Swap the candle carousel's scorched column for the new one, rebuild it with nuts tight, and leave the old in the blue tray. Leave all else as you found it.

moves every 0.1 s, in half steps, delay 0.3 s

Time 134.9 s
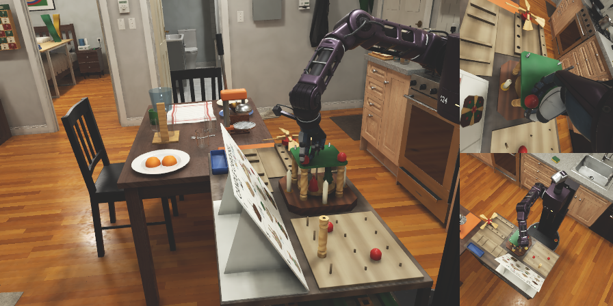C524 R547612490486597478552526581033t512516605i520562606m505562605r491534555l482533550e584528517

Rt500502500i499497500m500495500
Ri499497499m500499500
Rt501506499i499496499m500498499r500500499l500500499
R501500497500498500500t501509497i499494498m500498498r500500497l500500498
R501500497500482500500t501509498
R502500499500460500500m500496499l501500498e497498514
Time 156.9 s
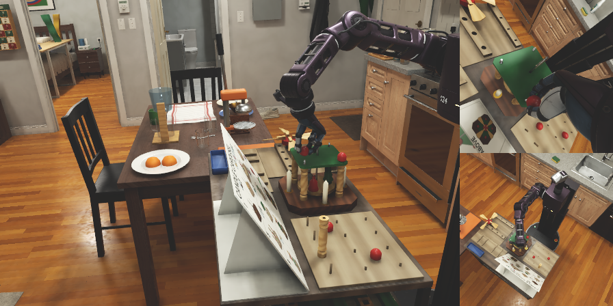C524 R546605489473596491590529533018t512523604i520553605m505555605r491536547l482535543e582529523

R540496423497604508500e502498499
R564506409494594502500e499506492
R577510402493588499500e500506485
R577512404493586499500e503500475
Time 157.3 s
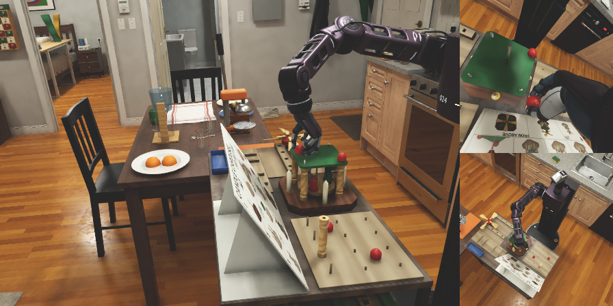C524 R543601484463591516584540465018t513523604i520553605m505555605r491536547l482535543e581532528

R577512404493586499500e509488458
R576514405493586499500e511490452
R576522406492586497500e510502451
R571536415490582497500e505522455
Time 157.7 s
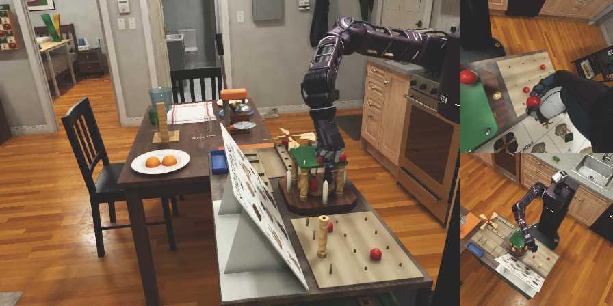C524 R557603466479592533546539420018t513523604i520553605m505555605r491536547l482535543e581532524

R559564433487568499500e497550467
R539590454483550500500e491576482
R523610478482530503500e487598501
R510616494483516505500
